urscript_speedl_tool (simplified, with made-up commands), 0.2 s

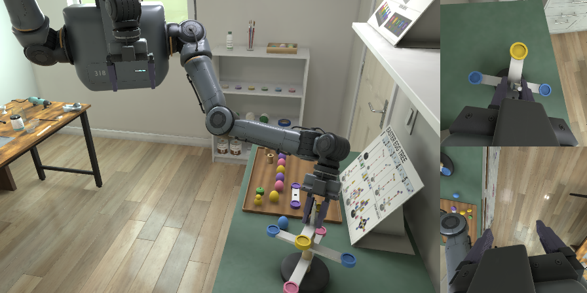R -248 294 908, 0 100 0, -99 0 -17, 94. L 242 610 688, -27 85 -46, -86 0 51, 27. Base. Camera 816, -1 48 88, 100 1 0

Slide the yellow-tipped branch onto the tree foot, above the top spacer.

right: speedl(in_tool([0.000, 0.000, 0.000, 0.00, 0.00, 0.00]), a=5)
right: rq_move(0)
left: speedl(in_tool([-0.042, 0.001, 0.066, 0.00, 0.00, 0.00]), a=5)
left: rq_move(220)
set_base([0.000, 0.000, 0.00])
